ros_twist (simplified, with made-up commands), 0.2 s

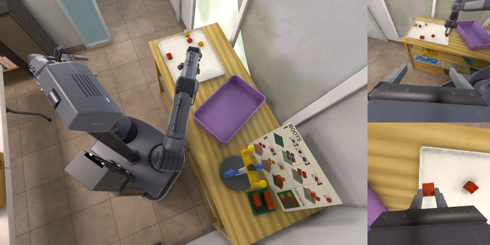R 622 30 73, 0 0 -100, 41 91 0, 30. L 218 425 316, 71 -34 -62, -43 -90 0, 110. Base. Camera -43 -319 1156, 31 18 -94, 55 -83 2

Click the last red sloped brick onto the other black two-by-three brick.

right_twist: {linear: {x: -0.042, y: -0.083, z: 0.151}, angular: {x: 0.04, y: 0.02, z: 0.24}}
right_gripper: {position: 0.000}
left_twist: {linear: {x: 0.000, y: 0.000, z: 0.000}, angular: {x: 0.00, y: 0.00, z: 0.00}}
left_gripper: {position: 0.110}
cmd_vel: {linear: {x: 0.000, y: 0.000}, angular: {z: 0.00}}
